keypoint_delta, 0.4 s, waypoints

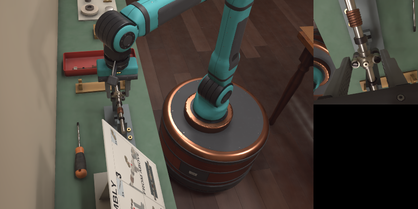R -66 678 630, 0 100 0, -98 0 -18, 45. Camera 1684, 6 75 66, 100 -8 0

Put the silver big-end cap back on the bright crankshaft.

R499505500492500498511500501
